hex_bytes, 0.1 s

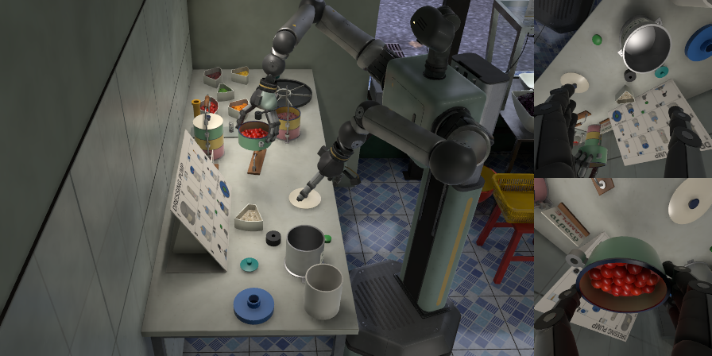R -33 1016 1560, -26 92 -29, 88 10 -46, 111, tips 0 -65 146, 23 61 147, 0 63 146, -23 59 147. L 156 1019 1265, -34 92 18, -66 -10 -75, 126, tips 0 76 145, 23 -74 147, 0 -74 146, -23 -74 147. Base. Camera 2086, 0 62 79, 100 -1 0

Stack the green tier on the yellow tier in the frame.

80881F7DA8087FA7FD3D68008008008008008008008008008008008008117E57DE7FC7F88010008008008008008008008008008008008008007506C9785
